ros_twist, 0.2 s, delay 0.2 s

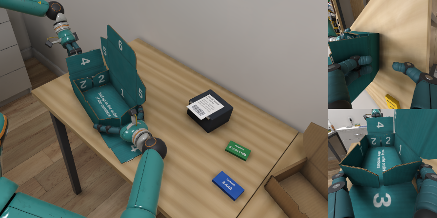R 508 -44 39, 9 95 -31, 100 -10 1, 126, tips 0 -86 140, 12 80 143, -12 80 144. L 514 262 58, -3 -74 -67, 9 67 -74, 40, tips 0 29 129, 12 -28 131, -12 -28 131. Base. Camera 168 -622 768, 48 51 -71, 78 -62 8

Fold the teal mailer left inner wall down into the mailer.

right_twist: {linear: {x: 0.000, y: 0.000, z: 0.000}, angular: {x: 0.00, y: 0.00, z: 0.00}}
right_gripper: {position: 0.126}
right_thumb: {thumb_x: 0.000, thumb_y: 0.006, thumb_z: 0.005}
right_index: {index_x: 0.000, index_y: -0.013, index_z: 0.006}
right_middle: {middle_x: 0.000, middle_y: -0.006, middle_z: 0.006}
left_twist: {linear: {x: -0.009, y: -0.121, z: 0.035}, angular: {x: 0.07, y: -0.22, z: 0.02}}
left_gripper: {position: 0.040}
left_thumb: {thumb_x: 0.000, thumb_y: 0.000, thumb_z: 0.000}
left_index: {index_x: 0.000, index_y: 0.000, index_z: 0.000}
left_middle: {middle_x: 0.000, middle_y: 0.000, middle_z: 0.000}
cmd_vel: {linear: {x: 0.000, y: 0.000}, angular: {z: 0.00}}
